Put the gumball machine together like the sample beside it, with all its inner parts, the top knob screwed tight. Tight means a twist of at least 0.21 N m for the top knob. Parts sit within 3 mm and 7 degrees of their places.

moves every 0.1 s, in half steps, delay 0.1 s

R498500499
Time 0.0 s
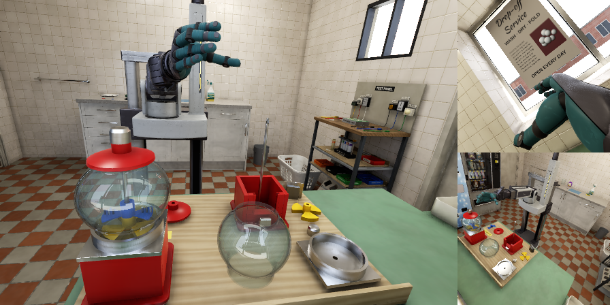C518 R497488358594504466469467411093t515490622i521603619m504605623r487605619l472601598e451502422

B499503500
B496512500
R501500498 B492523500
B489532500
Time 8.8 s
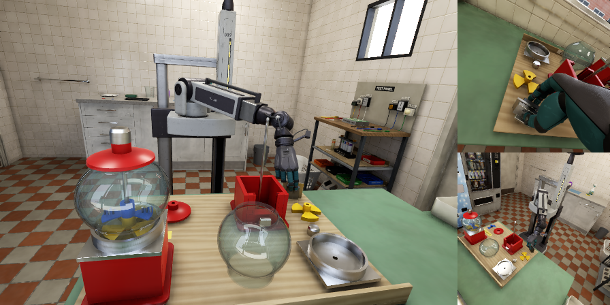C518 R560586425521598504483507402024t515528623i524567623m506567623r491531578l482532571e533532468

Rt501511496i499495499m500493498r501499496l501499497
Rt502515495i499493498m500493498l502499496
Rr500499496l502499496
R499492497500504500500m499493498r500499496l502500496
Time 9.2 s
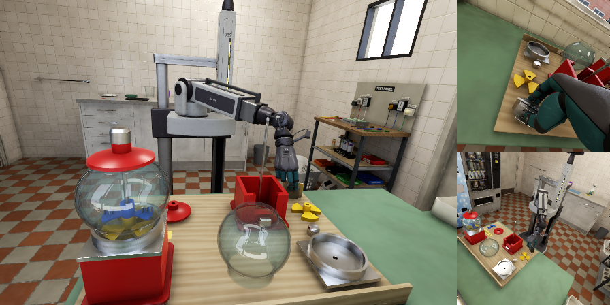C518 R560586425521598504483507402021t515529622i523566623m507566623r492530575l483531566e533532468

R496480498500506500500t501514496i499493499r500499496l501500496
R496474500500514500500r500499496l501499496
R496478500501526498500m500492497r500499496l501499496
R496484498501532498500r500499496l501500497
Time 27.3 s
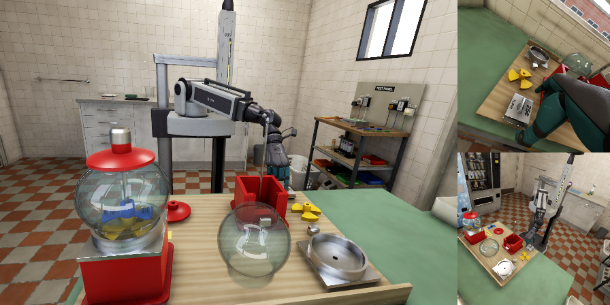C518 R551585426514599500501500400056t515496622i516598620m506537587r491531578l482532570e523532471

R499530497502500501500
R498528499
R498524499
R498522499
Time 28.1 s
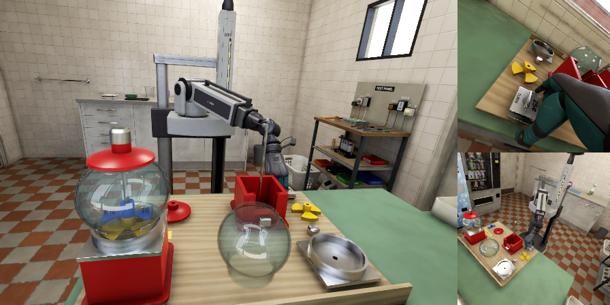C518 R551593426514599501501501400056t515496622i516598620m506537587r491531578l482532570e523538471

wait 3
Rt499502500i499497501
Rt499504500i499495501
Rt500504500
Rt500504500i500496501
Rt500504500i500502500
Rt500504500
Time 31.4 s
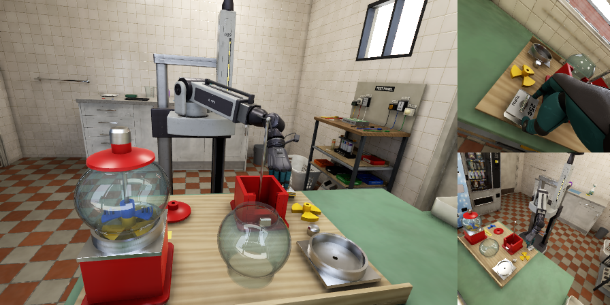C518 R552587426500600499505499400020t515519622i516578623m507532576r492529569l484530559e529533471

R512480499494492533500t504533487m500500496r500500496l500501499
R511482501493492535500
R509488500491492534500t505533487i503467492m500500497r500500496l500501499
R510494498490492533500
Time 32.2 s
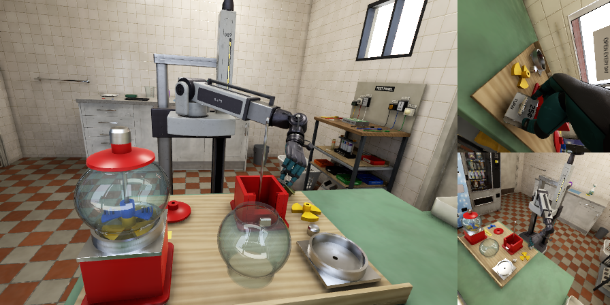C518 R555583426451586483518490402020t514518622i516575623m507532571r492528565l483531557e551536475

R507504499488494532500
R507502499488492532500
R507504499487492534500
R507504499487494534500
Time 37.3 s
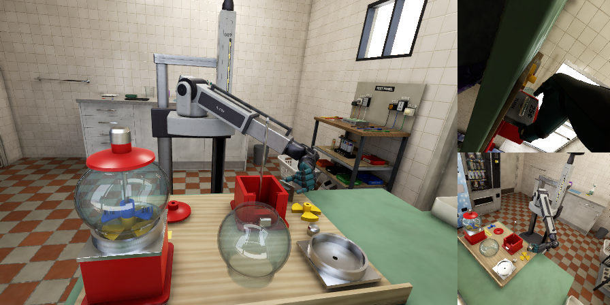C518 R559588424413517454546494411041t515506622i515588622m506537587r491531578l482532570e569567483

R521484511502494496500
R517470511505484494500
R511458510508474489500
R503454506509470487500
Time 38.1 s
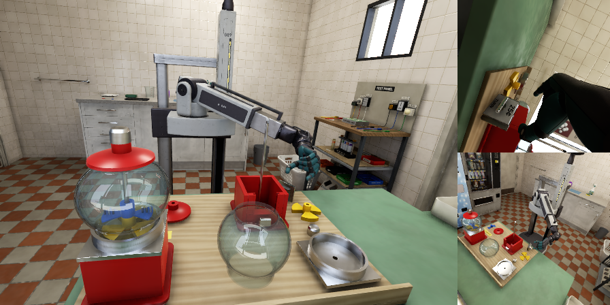C518 R564576427430531436566495425041t515506622i515588622m506537587r491531578l482532570e558550490

R498500499501498498500
hold
hold
Ri500501500m500500501
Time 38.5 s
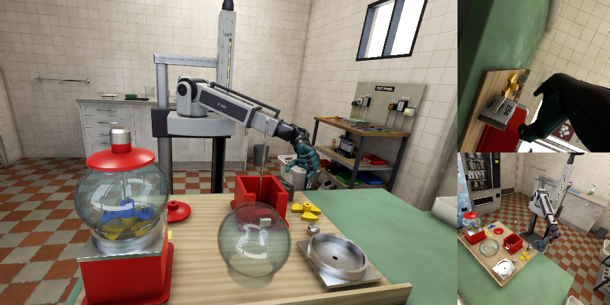C518 R564575427432532434568494427041t515506622i515588622m506537587r491531578l482532570e557549491

Rt500497500i502505499m500505507
Rt500491501i504510499m499524528
Rt500486500i506513497m499545533
Rt500487499i506511497m501553525
Rt500492499m502544509
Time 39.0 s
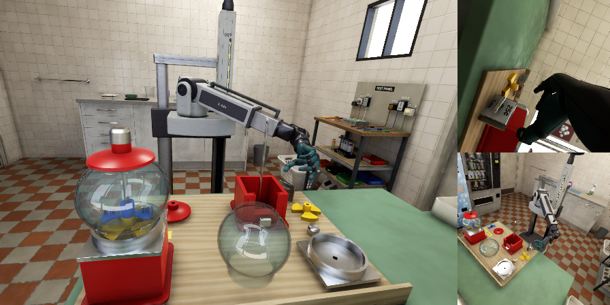C518 R564575427432532434568494427074t515495623i520600620m505569619r491531578l482532570e557549491

Ri502502499m501526501
hold
hold
R495496497504492497500t500504500i500497501m500495500
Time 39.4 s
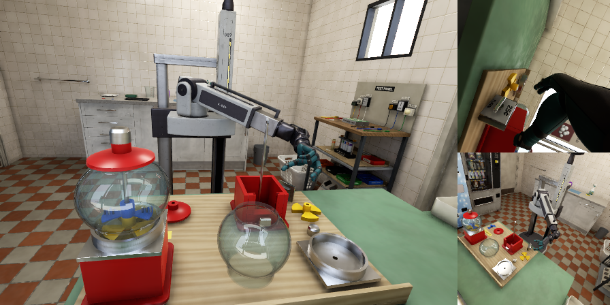C518 R564575427432532434568494427093t515490622i523603619m506604623r491531578l482532570e557549491

R488492496507484495500t500508500i500494502m500491500
R481488497511476492500t500510500i500491503m500489500
R479486496514472491500t500511500i500492502m500489500
R483488493514470491500t500511500i500494502m500489500
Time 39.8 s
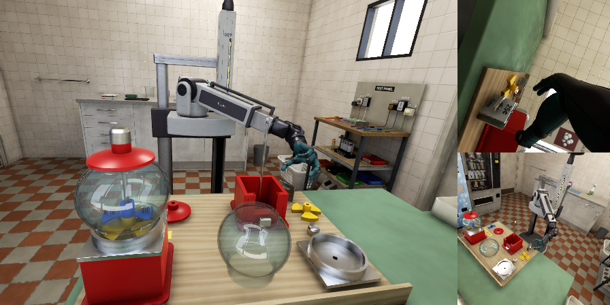C518 R562573427445540427579496438078t515501622i523595622m506592623r491531578l482532570e545544491

R490490488514468491500t500511500i500494501m500489500
R505494478514468491500t500510500i500492501m500489500
R515498467514468491500t500507500i500490501m500495500
R515496463515468492500t500505500i500489500m500495500
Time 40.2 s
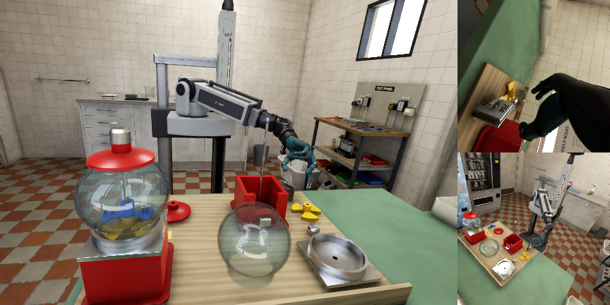C518 R563573423463550421590496456056t515512622i523587623m506580623r491531578l482532570e534538486

R509494462517470493500t500505500i500496500
R501492464516470495500t500501500i500498500
R494490468516468495500i500497500
R485488472515468497500t499501500
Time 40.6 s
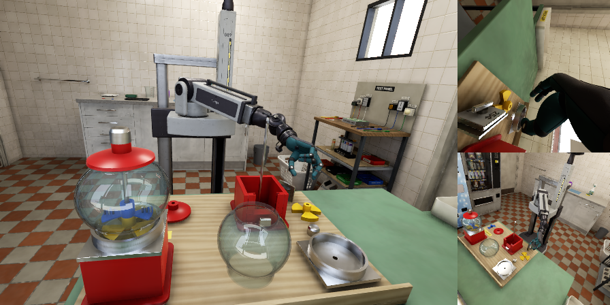C518 R565572415487562423598497480047t515516622i523579623m506577623r491531578l482532570e526533474

R481486476515470497500t500503499i500499500m500498499
R476490485517470498500t500499500i500499500m501500500
R474494493516468499500t500501500i500498500m500499500
R473498504516468499500t501509498i500494499m500496499r500499497l501500498
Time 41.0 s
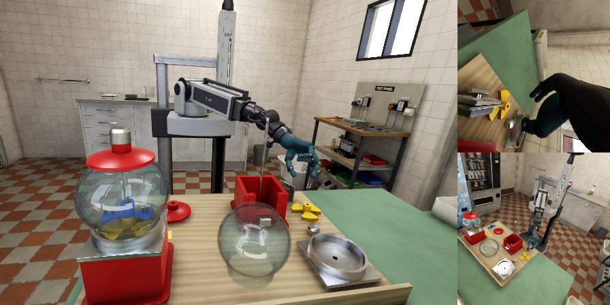C518 R562570412502570429600496500044t515517622i523577623m506576623r491531578l482532570e516529464

R471502512517468502500t500501500i501500500m500501500r499500500l501500500
R469506520516468504500r500500501
R471510525516468504500i500503500r500500501
R472512533518468505500
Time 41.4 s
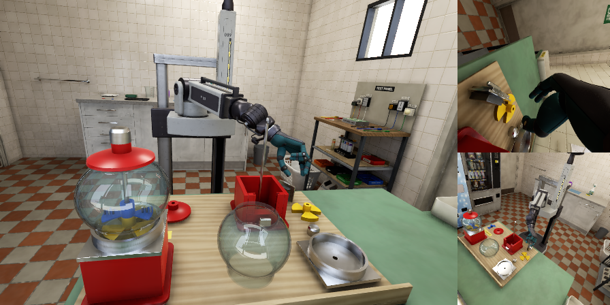C518 R556571417519579441596496526043t515519622i524576623m506577623r491531578l482532570e507527458

R473512535517468507500
R479514527517468507500
R485518515517470507500
R493518505517474507500
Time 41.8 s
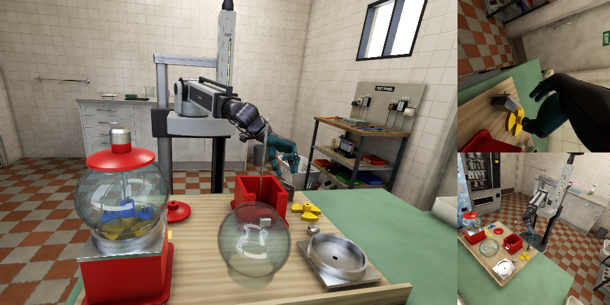C518 R552573423527585454589496545043t515518622i524577623m506577623r491531578l482532570e503527451

R496514498513480505500
R499508497508488502500
hold
hold
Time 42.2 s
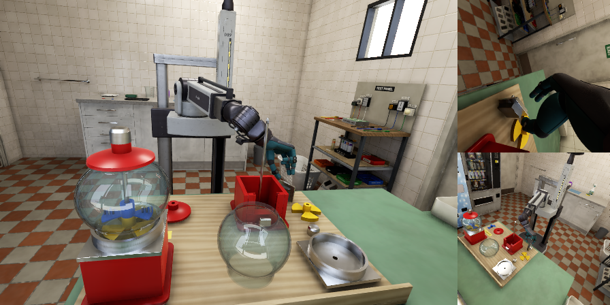C518 R551575424531588464583494556043t515518622i524577623m506577623r491531578l482532570e504528446

hold
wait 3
R498514499502498501500
R500528500502496501500
R500532500
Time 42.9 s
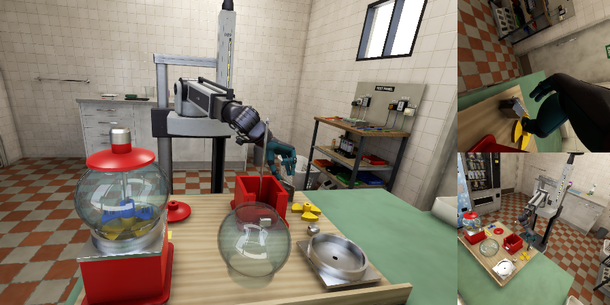C518 R551578424530589465582494557043t515518622i524577623m506577623r491531578l482532570e504530445

R498532499
R496532498
R498528499
R498516499
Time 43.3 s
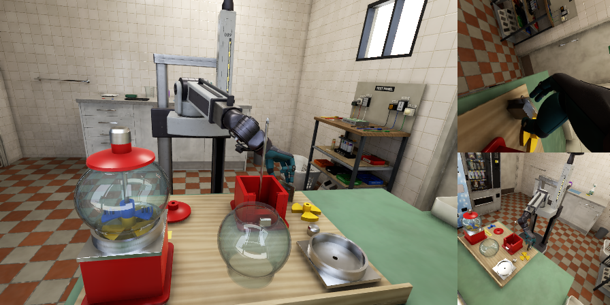C518 R551586425531589466582494557043t515518622i524577623m506577623r491531578l482532570e504536445

hold
hold
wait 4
Rt500504500i500497500m500497500
R499498497t500506500i500495500m500495500
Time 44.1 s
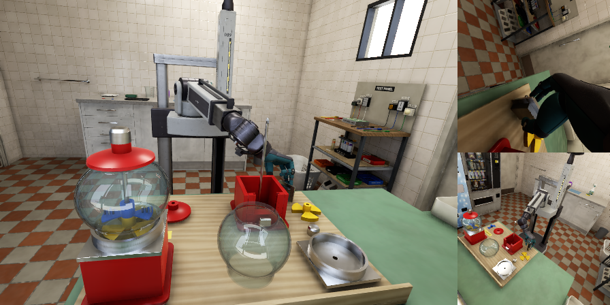C518 R551586424531589466582494557042t515519622i524576623m506576623r491531578l482532570e504536445

hold
R499500497t500504500i500496500m500495500
Rt500504500i500497500m500495500
Rt500504500i500497500m500495500
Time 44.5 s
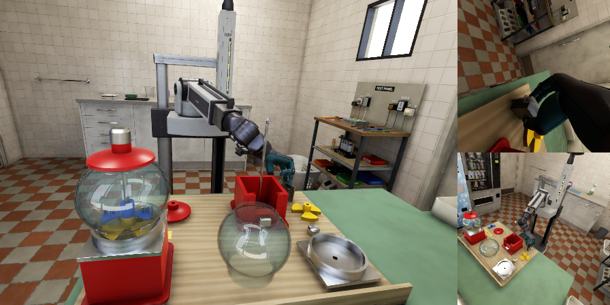C518 R552586424531589466582494557029t515526622i524570623m506569623r491531578l482532570e504536445

Rt500504500i500497500m500495500
Rt500504500i500497500m500501500
Rt500504500i500497500m500502500
Rt499500500i500500501m500499500
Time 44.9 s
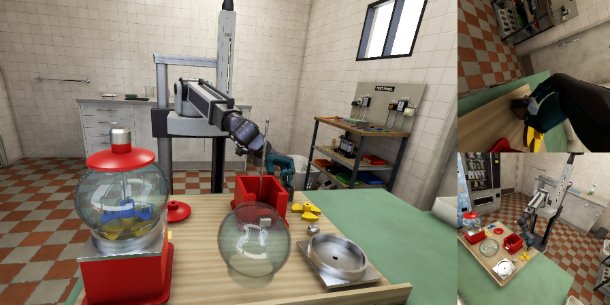C518 R552586424531589466582494557024t515529622i524568623m507569623r491531578l482532570e504536445

Rt500505499i500498500m500494499r500500498
Rt501510497i499495499m500492498r500499496l501500497
Rt502515495i499493498m499491497l502499496
Rr500499496l502499496
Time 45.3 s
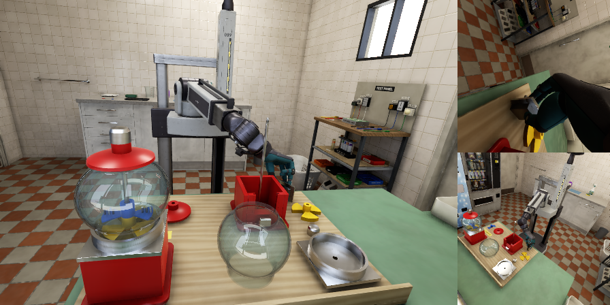C518 R552586424531589466582494557022t515530622i523567623m507567623r491531576l482531567e504536445

Rt502515495i499492498m499490497r500499496l502499496
Rr500499496l501499496
Rt501515495m500491497r500499496l501499496
Rr500499496l501500497
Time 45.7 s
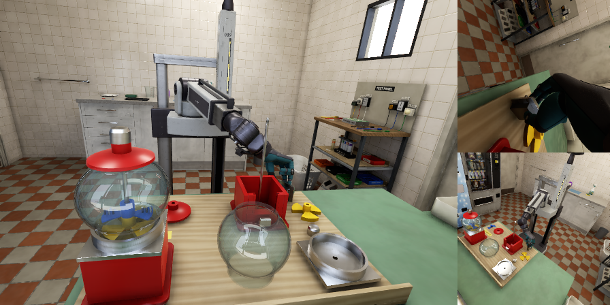C518 R552586424531589466582494557021t516530622i523567623m506567623r492529571l484530562e504536445

Rr500499496l501500497
Rr500499496
Rr500499496l500500498
hold
Rr500500497l500501499
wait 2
Rt500515495r500501497
hold
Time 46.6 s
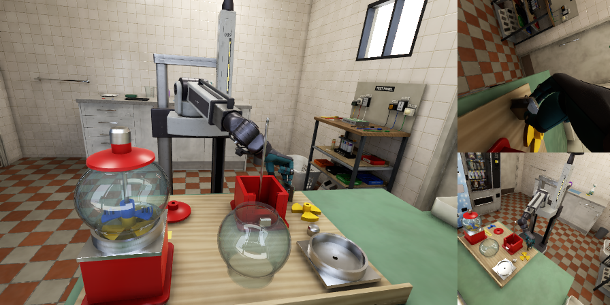C518 R552586424531589466582494557021t516530622i523567623m506567623r492528566l483531557e504536445

hold
R498492499
R498486499
R498482499
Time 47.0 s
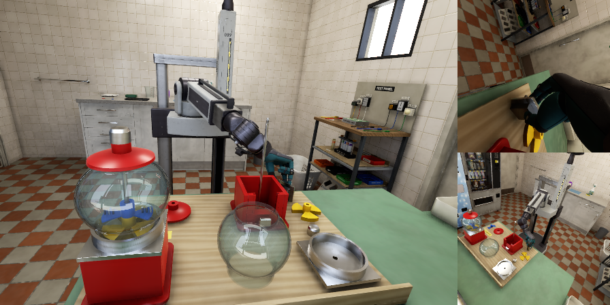C518 R552585424531589466582494557021t515530622i523566623m506567623r492529565l483531557e504535445

R498484499
R498488499
hold
hold
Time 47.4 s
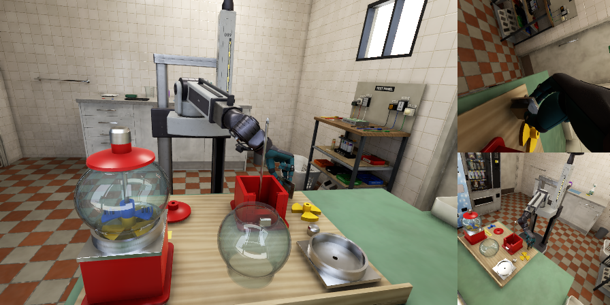C518 R552582424531589466582494557021t515530622i523566623m506567623r492529565l483531557e504533445

hold
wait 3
R498484499500502500500
R498466499500508500500
R498452499500518500500
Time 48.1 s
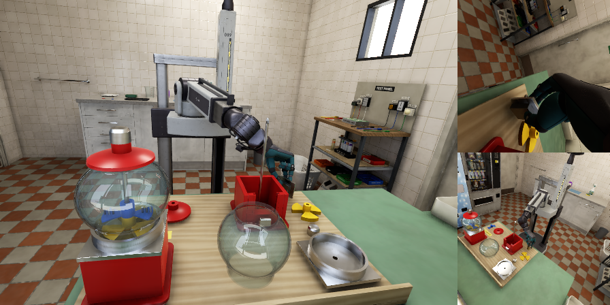C518 R552579424529589465583494555021t515530622i523566623m506567623r492529565l483531557e504530446

R500444500500528500500
R504442497498534499500
R506444492498536499500
R510446485498536499500
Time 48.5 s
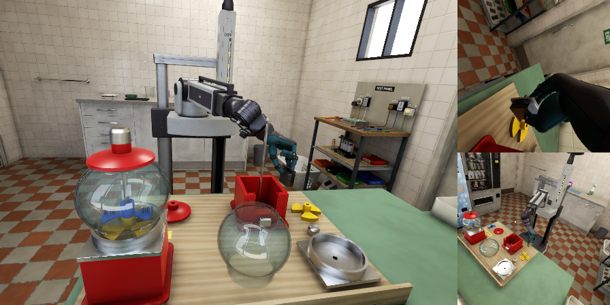C518 R552568424521589459593495537021t515530622i523566623m506567623r492529565l483531557e505520453

R514446478498536499500
R513450475498536499500
R511456479498536499500
R506462480498536499500
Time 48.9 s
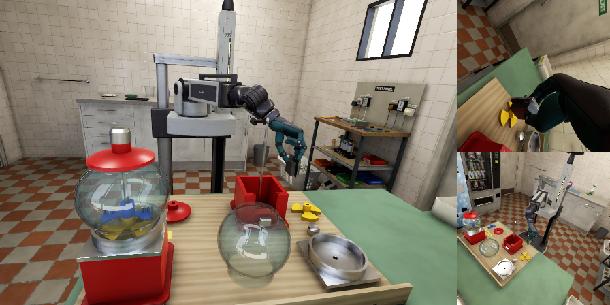C518 R555557419509589454599495510021t515530622i523566623m506567623r492529565l483531557e510512458

R502468483498536499500
R498476483497538501500
R495484484497536501500
R497492476498536499500
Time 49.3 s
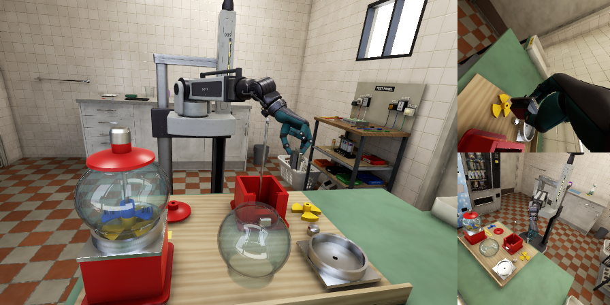C518 R555551415495588453598496481021t515530622i523566623m506567623r492529565l483531557e515508461

R500498466500536500500
R503502456499536502500
R504504450499536502500
R502506449497536501500
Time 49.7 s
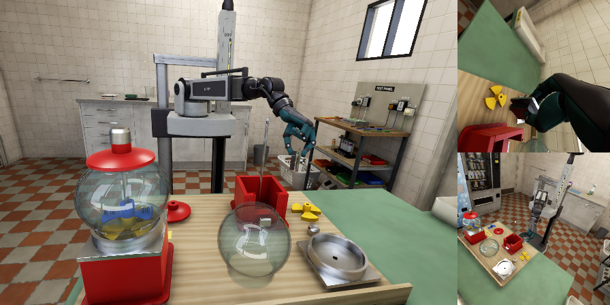C518 R555551408481588456589496455021t515530622i523566623m506567623r492529565l483531557e523508458

R496506451497536501500
R490506454500536500500
R482506457500536500500
R476508460499538502500
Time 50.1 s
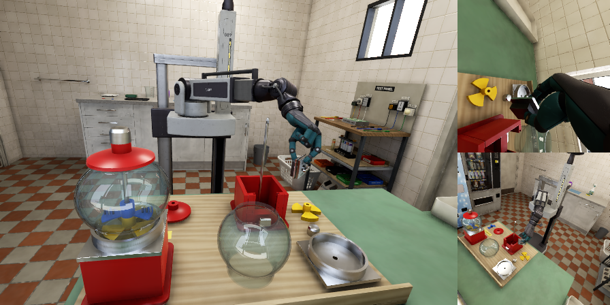C518 R553553396468587463571496430021t515530622i523566623m506567623r492529565l483531557e530509451

R472508463499538502500
R466506466499536502500
R459506467499536502500
R453506469499536502500
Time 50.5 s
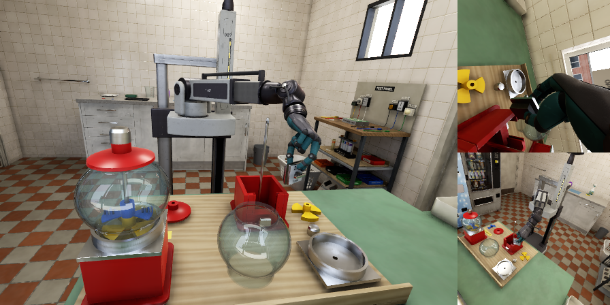C518 R546554390459587471552496415021t515530622i523566623m506567623r492529565l483531557e533511445

R451506472499536502500
R451506472501536503500
R453506473501534503500
R462504478499528502500
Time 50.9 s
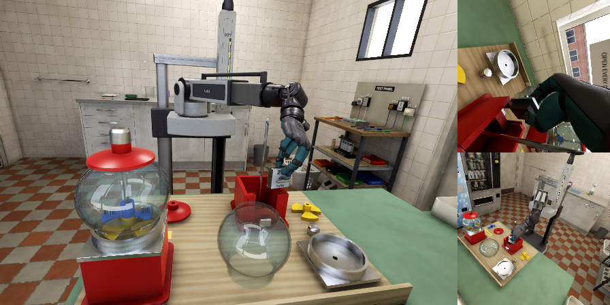C518 R536556384452586483527496404021t515530622i523566623m506567623r492529565l483531557e534512438

R472504485500520500500
R486502493500510500500
hold
hold
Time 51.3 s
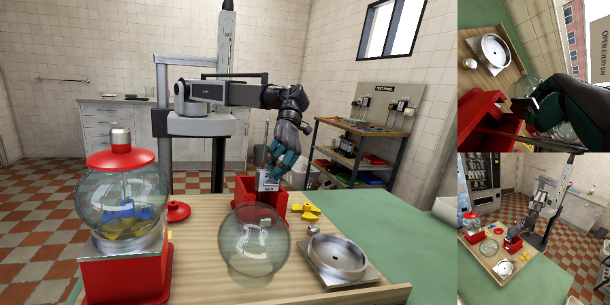C518 R531557382450586489515496401021t515530622i523566623m506567623r492529565l483531557e534513435

hold
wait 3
R498504499502500501500
R498508499504498502500
R498510499
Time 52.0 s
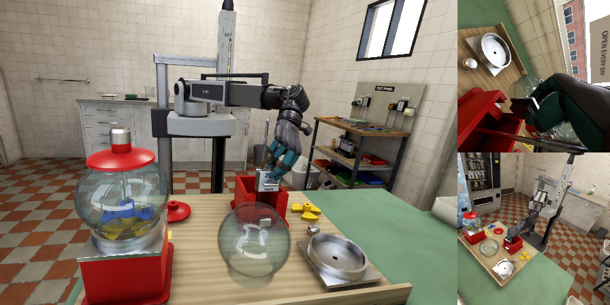C518 R531558382450586490515497401021t515530622i523566623m506567623r492529565l483531557e534513435

R498510499503500499500
R498510499503500499500
R498508499
R497502501
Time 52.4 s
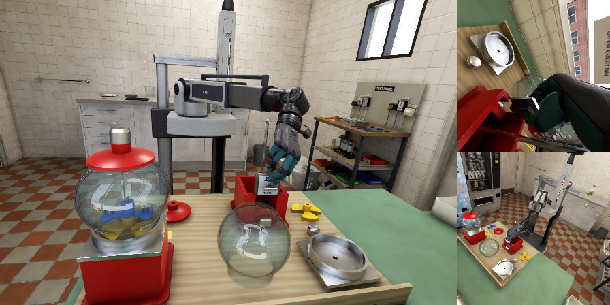C518 R531560382450586491516499401021t515530622i523566623m506567623r492529565l483531557e534515434

R498500504
R497500505
R498500504
hold
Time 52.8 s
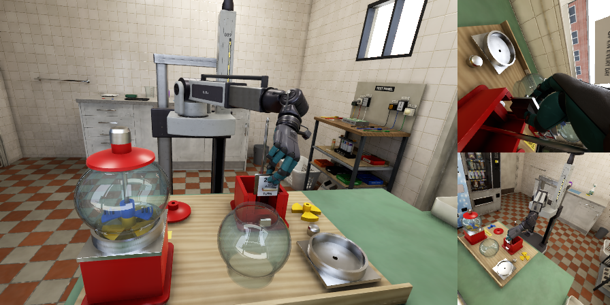C518 R531561383450586491516499401021t516530622i523567623m506566623r492529565l483531557e533515435

R499502497
R498502495
R498502495
R499502497
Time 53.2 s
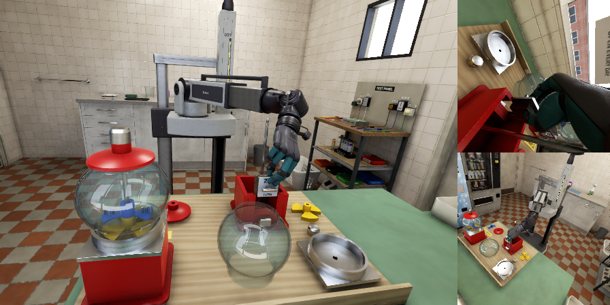C518 R531561382450586491516499401021t516530622i523566623m506566623r492529565l483531557e533516434

hold
hold
R498498499
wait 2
R498512499
R498528499
